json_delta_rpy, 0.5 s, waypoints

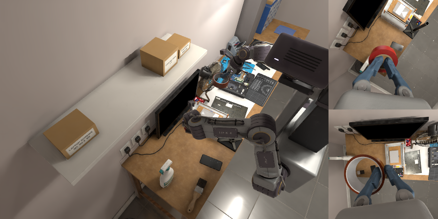R 439 -168 581, 40 11 -91, 24 -97 -1, 6. L 422 168 516, 19 -36 -91, -93 -36 -5, 2. Base. Camera 185 678 1366, 37 -48 -79, -80 -60 -1

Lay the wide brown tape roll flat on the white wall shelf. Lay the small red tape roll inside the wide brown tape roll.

{"right": {"position": {"x": 0.1, "y": 0.0, "z": 56.8}, "rotation": {"roll": 0.1, "pitch": 0.0, "yaw": 0.0}, "grip": 0.00}, "left": {"position": {"x": 0.0, "y": 0.1, "z": 55.7}, "rotation": {"roll": 0.2, "pitch": -0.3, "yaw": -0.4}, "grip": 0.06}, "base": {"forward": -0.1, "left": 0.5, "turn_left": 0.0}}
